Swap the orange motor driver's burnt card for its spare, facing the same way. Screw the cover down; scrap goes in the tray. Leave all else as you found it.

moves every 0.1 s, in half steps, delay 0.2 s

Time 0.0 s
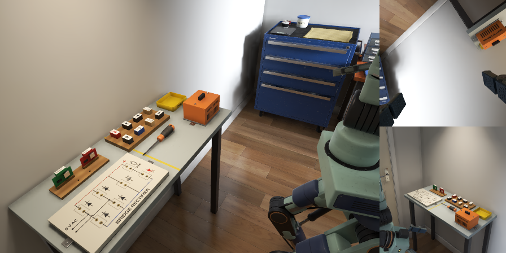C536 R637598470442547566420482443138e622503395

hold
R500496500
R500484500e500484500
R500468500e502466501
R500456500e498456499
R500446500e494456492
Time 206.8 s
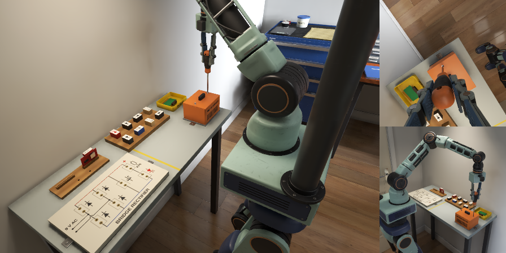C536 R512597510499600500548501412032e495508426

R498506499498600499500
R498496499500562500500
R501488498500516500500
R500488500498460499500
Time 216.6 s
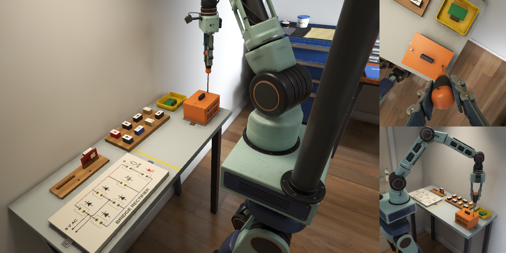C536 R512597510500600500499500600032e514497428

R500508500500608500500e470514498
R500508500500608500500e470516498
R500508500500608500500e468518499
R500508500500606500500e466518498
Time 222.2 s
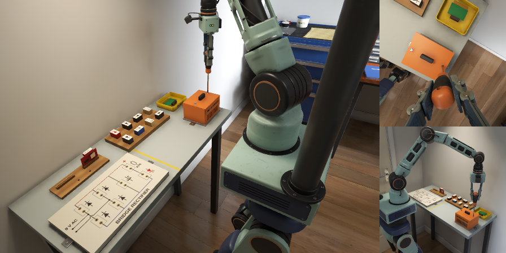C536 R512598510500600500499500600032e513498428

R500508500500608500500
R498508499500606500500
R498508499500608500500
R500508500500606500500e466520498
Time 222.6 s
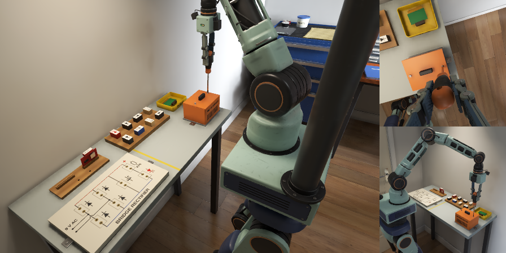C536 R512598510500600500570500571032e508500427

R500508500500606500500e463522499
R500508500500608500500e466522498
R500508500500608500500e466524498
R500508500500606500500e466524498
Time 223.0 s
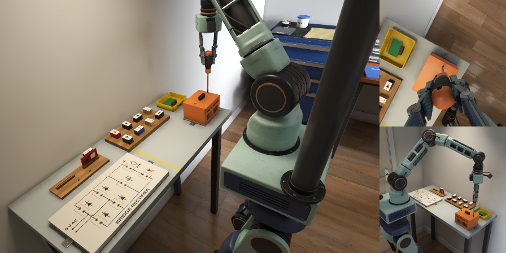C536 R512598510499600500600501501032e501504427

R498508499500606500500e465526500
R498508499500606500500
R498508499500606500500
R500508500500606500500
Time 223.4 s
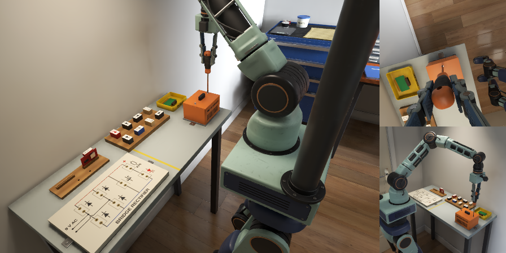C536 R512598510499600500571501430032e495509426

R500508500500606500500e466534502
R500508500500600500500
R498500499498564499500
R500490500498516499500
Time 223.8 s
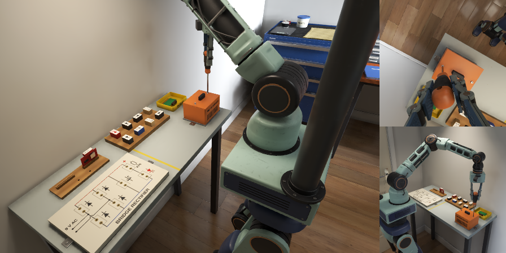C536 R512598510499600501502501400032e489514426

R500488500500460500500
R500490500500414500500
R500496500501392498500e525474498
R500498500501390498500
